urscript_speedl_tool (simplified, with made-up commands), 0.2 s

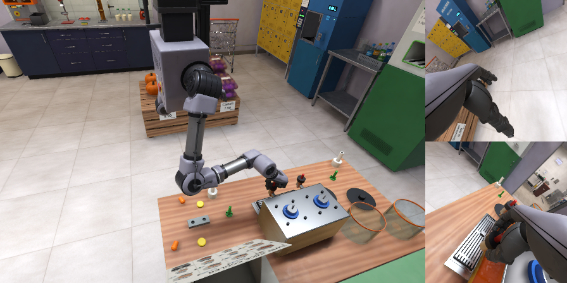R 327 837 670, 0 100 -1, 91 1 41, 42, tips 15 18 124, 23 75 125, 5 76 125, -11 40 65, -27 38 59. L 73 745 1313, 0 100 0, -65 0 -76, 96, tips 15 12 123, 26 -105 124, 5 -106 125, -16 -106 122, -40 -102 103. Base. Camera 1038, 2 64 77, 100 -3 0

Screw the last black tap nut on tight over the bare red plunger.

right: speedl(in_tool([0.003, -0.001, 0.002, -0.02, -0.01, -2.07]), a=5)
right: rq_move(143)
right: set_thumb([0.000, 0.000, 0.000])
right: set_index([0.000, 0.000, 0.000])
right: set_middle([0.000, 0.000, 0.000])
right: set_ring([0.000, 0.000, 0.000])
right: set_little([0.000, 0.000, 0.000])
left: speedl(in_tool([0.000, 0.000, 0.000, 0.00, 0.00, 0.00]), a=5)
left: rq_move(0)
left: set_thumb([0.000, 0.000, 0.000])
left: set_index([0.000, 0.000, 0.000])
left: set_middle([0.000, 0.000, 0.000])
left: set_ring([0.000, 0.000, 0.000])
left: set_little([0.000, 0.000, 0.000])
set_base([0.000, 0.000, 0.00])
